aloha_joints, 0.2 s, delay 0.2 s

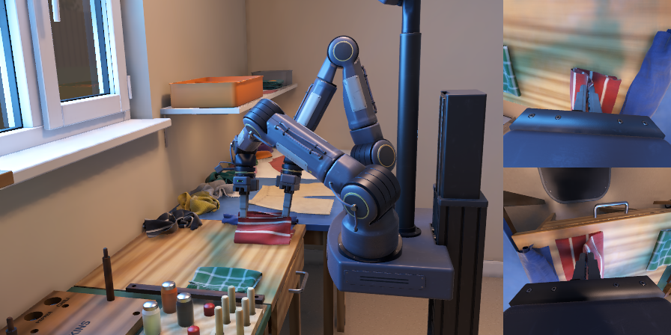R joints -43 23 -39 136 23 21 -14, 326 -125 850, 12 25 -96, 0 97 25, 4. L joints -31 71 23 63 -46 81 -114, 464 -118 841, -1 25 -97, 1 -97 -25, 4. Torso joints 466. Base. Camera 41 1355 1353, 25 -94 -23, -97 -25 -4
[-0.536, 1.244, 0.402, 1.107, -0.810, 1.421, -1.996, 0.03, -0.754, 0.401, -0.680, 2.377, 0.401, 0.362, -0.252, 0.03, 0.466, 0.000, 0.000, 0.000]

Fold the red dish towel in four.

[-0.611, 1.388, 0.371, 0.937, -0.822, 1.484, -1.999, 0.05, -0.306, 0.428, -0.422, 2.388, 0.558, 0.281, -0.600, 0.00, 0.466, 0.000, 0.000, 0.000]
